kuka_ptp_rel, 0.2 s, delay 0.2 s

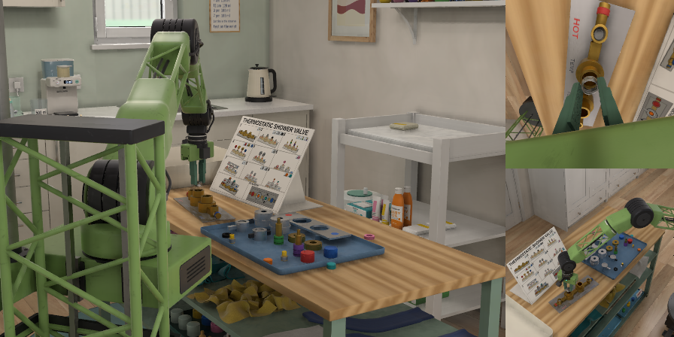R joints -16 63 64 0 53 -52, 1050 286 77, 0 0 -100, 93 -37 0, 26. Torso joints 726. Base. Camera -1179 -705 628, 92 33 -20, 34 -94 0

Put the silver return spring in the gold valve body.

PTP_REL {A1 0.00, A2 0.32, A3 0.10, A4 0.00, A5 -0.43, A6 0.00}
GRIP(18.1)
